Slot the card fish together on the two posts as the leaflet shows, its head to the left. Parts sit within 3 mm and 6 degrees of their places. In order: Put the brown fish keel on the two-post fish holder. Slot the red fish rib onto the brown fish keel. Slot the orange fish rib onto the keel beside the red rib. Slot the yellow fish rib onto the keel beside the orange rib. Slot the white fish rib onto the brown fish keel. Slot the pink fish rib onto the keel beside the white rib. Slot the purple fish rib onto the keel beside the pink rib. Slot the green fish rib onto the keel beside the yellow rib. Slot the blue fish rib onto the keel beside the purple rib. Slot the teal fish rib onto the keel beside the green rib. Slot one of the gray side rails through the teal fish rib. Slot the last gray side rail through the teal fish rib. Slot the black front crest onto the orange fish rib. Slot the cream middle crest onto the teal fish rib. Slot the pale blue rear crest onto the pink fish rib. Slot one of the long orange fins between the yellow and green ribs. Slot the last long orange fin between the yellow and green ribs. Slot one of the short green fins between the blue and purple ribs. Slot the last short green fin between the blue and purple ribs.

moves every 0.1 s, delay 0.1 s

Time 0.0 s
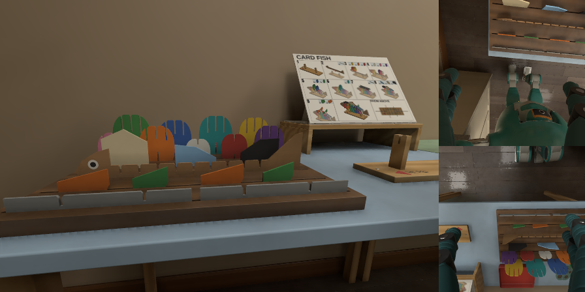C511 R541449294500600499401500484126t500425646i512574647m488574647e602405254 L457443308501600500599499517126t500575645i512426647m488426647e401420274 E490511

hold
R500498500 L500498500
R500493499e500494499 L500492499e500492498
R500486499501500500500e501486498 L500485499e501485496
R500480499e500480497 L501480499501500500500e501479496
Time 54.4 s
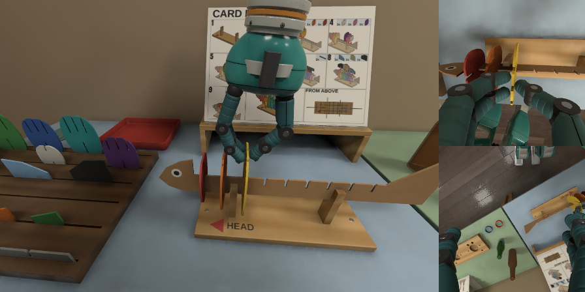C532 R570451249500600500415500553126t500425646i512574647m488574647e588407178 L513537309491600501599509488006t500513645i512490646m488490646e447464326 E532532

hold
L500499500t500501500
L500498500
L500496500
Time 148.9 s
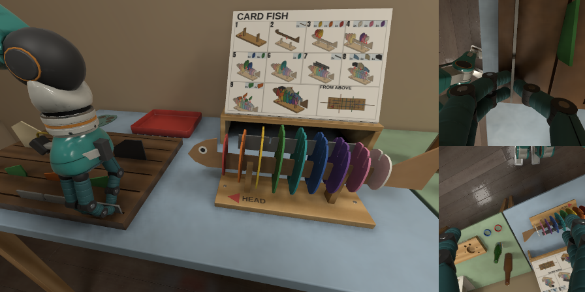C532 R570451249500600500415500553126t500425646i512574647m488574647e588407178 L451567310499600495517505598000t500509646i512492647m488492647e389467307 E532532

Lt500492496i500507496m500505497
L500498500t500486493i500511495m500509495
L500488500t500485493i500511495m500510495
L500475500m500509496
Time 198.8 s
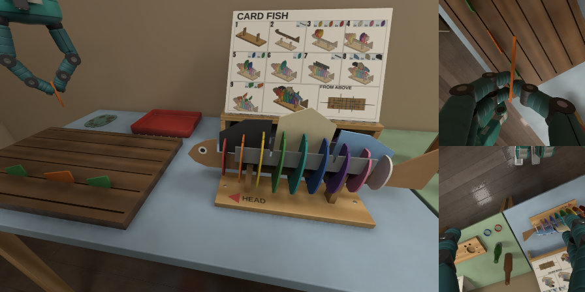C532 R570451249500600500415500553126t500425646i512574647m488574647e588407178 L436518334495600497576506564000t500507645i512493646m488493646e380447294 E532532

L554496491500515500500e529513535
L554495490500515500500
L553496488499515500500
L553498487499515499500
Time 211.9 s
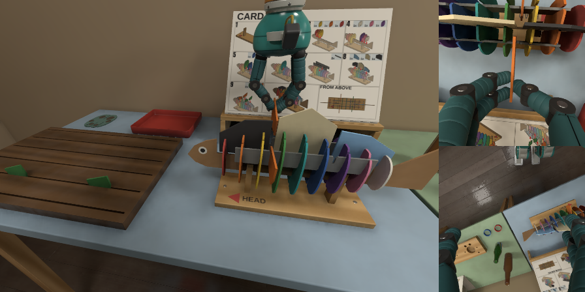C532 R570451249500600500415500553126t500425646i512574647m488574647e588407178 L531530341508600502402508517000t500508645i512493646m488493646e453469325 E532532

L499500500
hold
L498504500501501502500
L497508499501501503500
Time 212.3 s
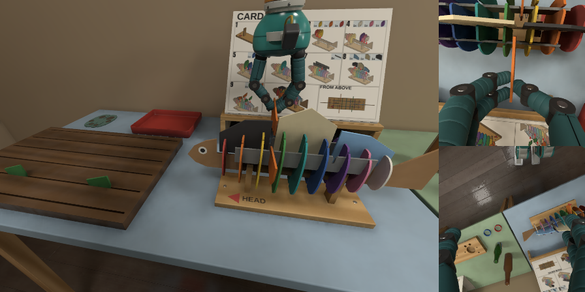C532 R570451249500600500415500553126t500425646i512574647m488574647e588407178 L530530341507600502402506517000t500508645i512493646m488493646e453469325 E532532

L498511499
L499511500
L500512501
L500512501499500500500
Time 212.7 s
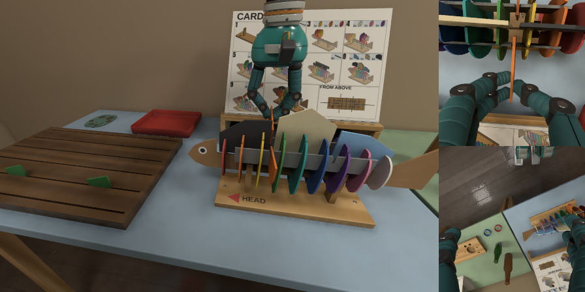C532 R570451249500600500415500553126t500425646i512574647m488574647e588407178 L529534341505600503402505518000t500508645i512493646m488493646e453470325 E532532

L500511501
L500509501499500500500
L500506500
hold
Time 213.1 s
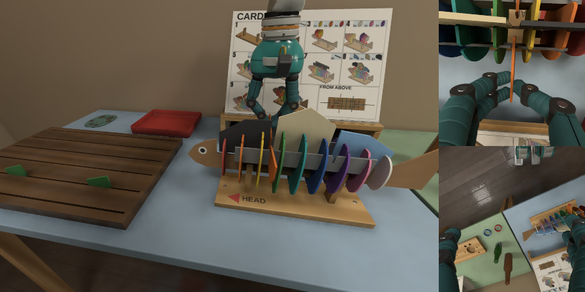C532 R570451249500600500415500553126t500425646i512574647m488574647e588407178 L529539341505600501402505517000t500508645i512493646m488493646e454473324 E532532

hold
hold
Lt500493497i500506498m500506498
Lt500499500i500501500m500501500
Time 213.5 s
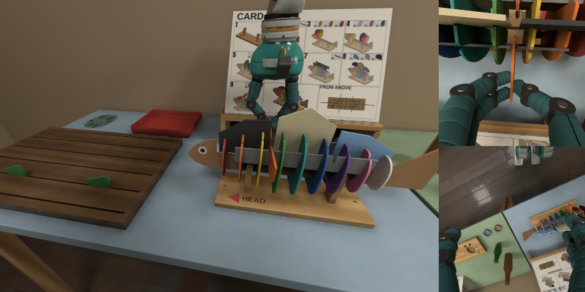C532 R570451249500600500415500553126t500425646i512574647m488574647e588407178 L529539341505600501402505518000t500508645i512493646m488493646e454473324 E532532

Lt500502500i500499500m500498500
Lt500503500i500497500m500497500
Lt500503499i500496499m500496499
hold
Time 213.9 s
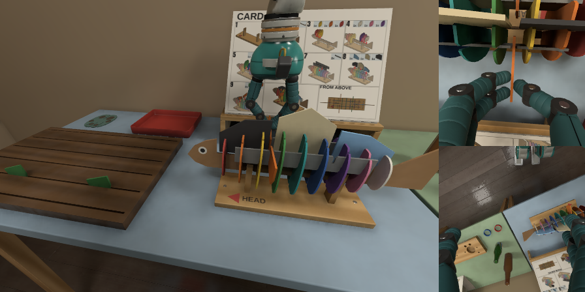C532 R570451249500600500415500553126t500425646i512574647m488574647e588407178 L529539341505600501402505518004t500511645i512490646m488490647e454473324 E532532

Lt500502500i500498500m500497500
hold
Lt500502501i500499501
L500499500
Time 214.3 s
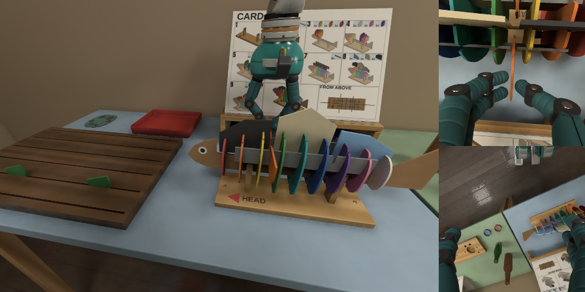C532 R570451249500600500415500553126t500425646i512574647m488574647e588407178 L529539341505600501402505518008t500513645i512488646m488488646e454473324 E532532

L500498500
L500496500
L500490500
L500481500
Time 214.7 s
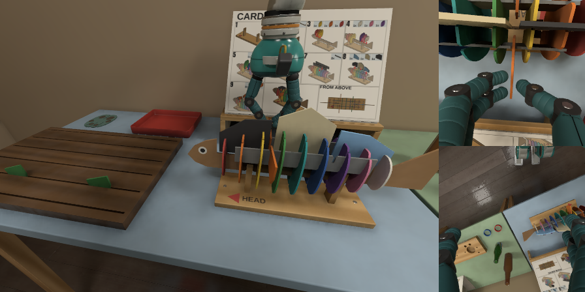C532 R570451249500600500415500553126t500425646i512574647m488574647e588407178 L529537341505600501402505518009t500514646i512487647m488488646e453472325 E532532

L489481499500504501500
L469489499500510501500
L454496499499514500500
L447499498499516500500
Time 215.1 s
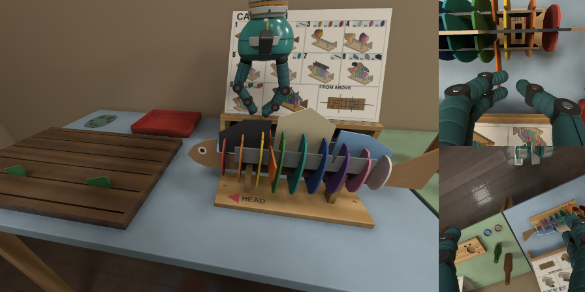C532 R570451249500600500415500553126t500425646i512574647m488574647e587407178 L520531341505600501404504527010t500514646i512487647m488488646e447469325 E532532

L446500497499517500500
L446500497499517500500
L446500497500517500500
L446500497500517500500
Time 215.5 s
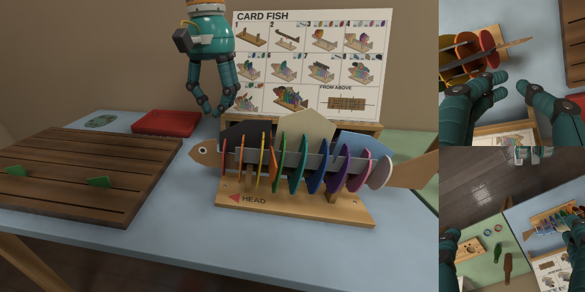C532 R570451249500600500415500553126t500425646i512574647m488574647e588407178 L494531339505600499416505554010t500514646i512487647m488488646e418466322 E532532

L446500498499517501500
L447500498499517501500
L447500497499517500500
L446501497499517500500
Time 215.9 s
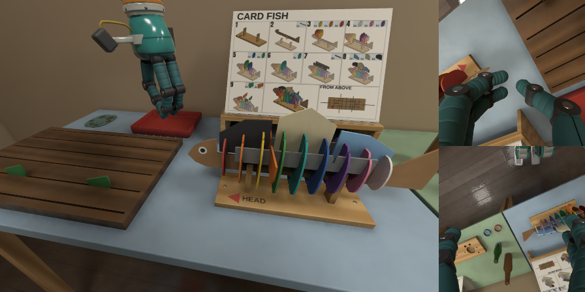C532 R570451249500600500415500553126t500425646i512574647m488574647e588407178 L473531338504600498430505571010t500514646i512487647m488488646e403462316 E532532

L446501497499517500500
L447501498500517501500
L447502498500517501500
L447503498499517500500
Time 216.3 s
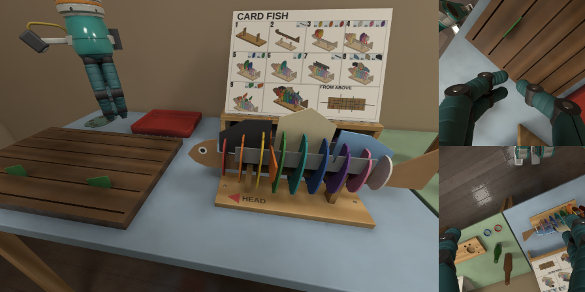C532 R570451249500600500415500553126t500425646i512574647m488574647e588407178 L449532338503600496451505587010t500514646i512487647m488488646e387455304 E532532

L446503498499517500500
L446504497500517500500
L447505497500517500500
L447506498500517500500
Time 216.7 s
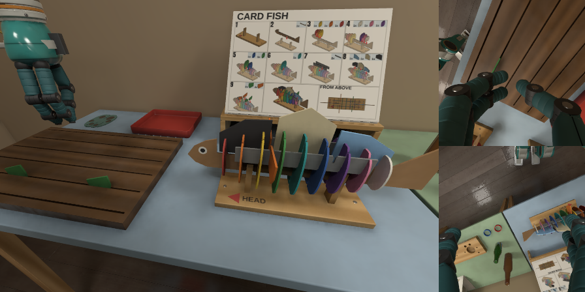C532 R570451249500600500415500553126t500425646i512574647m488574647e588407178 L422534336502600495478505597010t500514646i512487647m488488646e376444288 E532532

L447507498500517500500
L447507498500517500500e493491482
L448510498500517501500
L450515498500516501500
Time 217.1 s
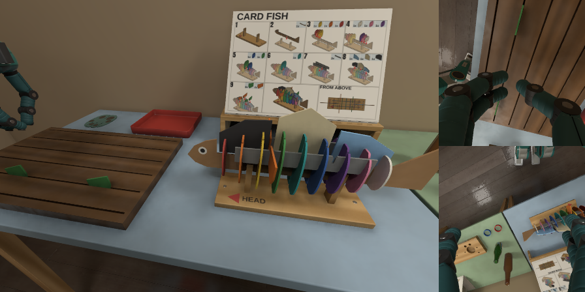C532 R570451249500600500415500553126t500425646i512574647m488574647e587407178 L398537336500600495503505600010t500514646i512487647m488488646e373440280 E532532

L460525497500513500500
L476533499501508500500
L489536500500504501500
L497533500
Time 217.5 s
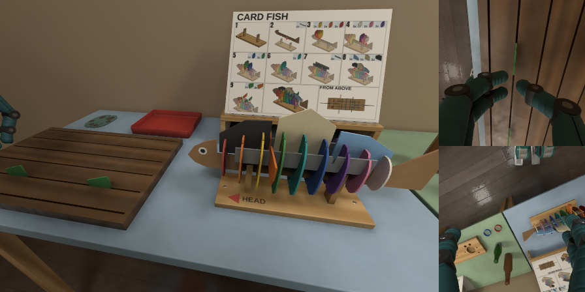C532 R570452249500600500415500553126t500425646i512574647m488574647e588407178 L386551335499600494517506598010t500514646i512487647m488488646e374443283 E532532

L500525500
L500517499
L500509499
L500504500
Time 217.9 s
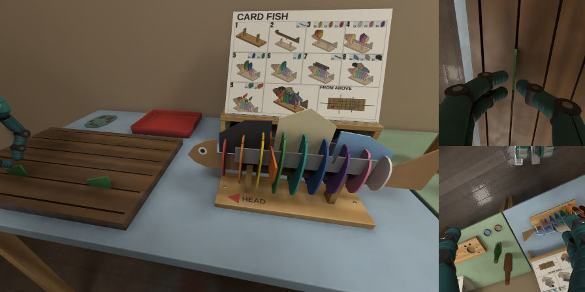C532 R570451249500600500415500553126t500425646i512574647m488574647e587407178 L386559335499600494517506598010t500514646i512487647m488488646e375447287 E532532

hold
hold
hold
L501506500501500499500
L502512501
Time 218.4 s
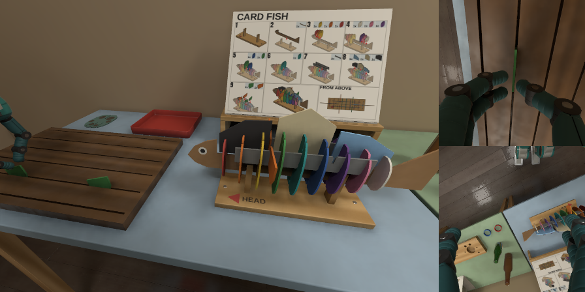C532 R570451249500600500415500553126t500425646i512574647m488574647e587407178 L386560335499600495517506598010t500514646i512487647m488488646e375448287 E532532

L501513501
L500509501
L500505500
hold
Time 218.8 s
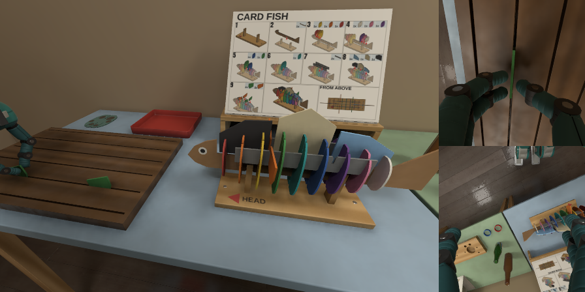C532 R570451249500600500415500553126t500425646i512574647m488574647e587407178 L386564335499600495517505598010t500514646i512487647m488488646e375450289 E532532

hold
hold
Lt500494500i500505500m500505500
hold
Li500506500m500505500
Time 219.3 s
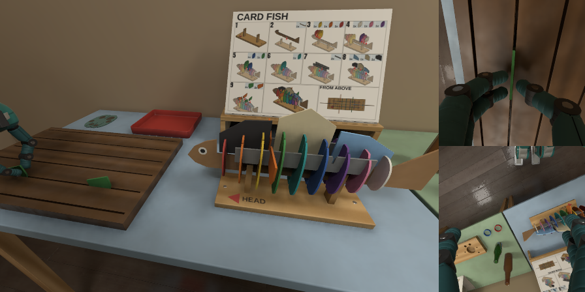C532 R570451249500600500415500553126t500425646i512574647m488574647e587407178 L386565335499600495517505598006t500512646i512489647m488489647e375450289 E532532

Lt500495500i500506500m500505500
Lt500496498i500503499m500502499
Lt500491495i500506497m500506497
L500494500t500486492i500510494m500510495
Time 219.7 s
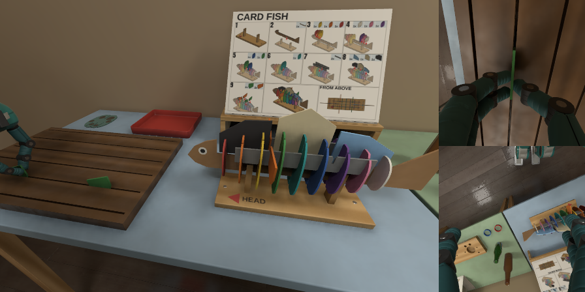C532 R570451249500600500415500553126t500425646i512574647m488574647e587407178 L386564335499600495517505598000t500509647i512492648m488492647e375450289 E532532

L500483500t500485492i500511494m500511495
L500470500i500511495m500511495
L500458500
L500451500500501500500
